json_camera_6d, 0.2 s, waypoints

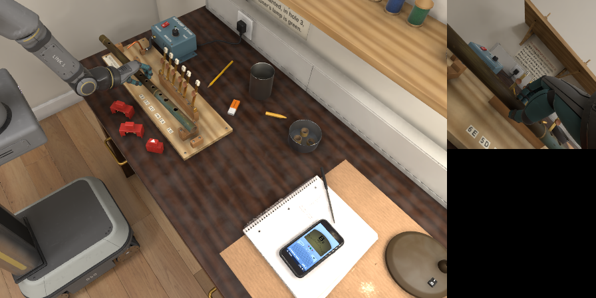R -255 -224 1097, 33 23 92, 68 -73 -6, 21, tips 13 21 105, 17 54 105, 3 55 105. Base. Camera 884, 0 -56 -83
{"arm": {"position": [-0.255, -0.224, 1.097], "rotation": [-0.656, -0.642, 0.397, 0.680, -0.731, -0.059], "gripper": 0.021, "thumb": [0.013, 0.021, 0.105], "index": [0.017, 0.054, 0.105], "middle": [0.003, 0.055, 0.105]}, "base": [0.000, 0.000, 0.000]}

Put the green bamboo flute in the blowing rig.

{"arm": {"position": [-0.250, -0.236, 1.117], "rotation": [-0.605, -0.680, 0.415, 0.719, -0.690, -0.083], "gripper": 0.006, "thumb": [0.014, 0.033, 0.102], "index": [0.017, 0.047, 0.104], "middle": [0.004, 0.052, 0.104]}, "base": [0.000, 0.001, 0.000]}
